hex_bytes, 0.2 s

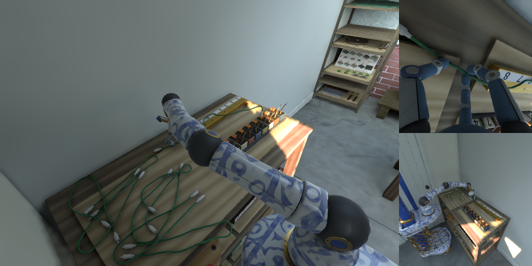R -110 662 781, 4 96 28, 80 -20 57, 28, tips 0 -44 145, 9 6 147, -10 6 148. Base. Camera 1537, -2 63 78, 100 3 0

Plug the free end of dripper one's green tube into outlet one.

83D81A72C8C7805868CD4800800800800800800800800800800800800
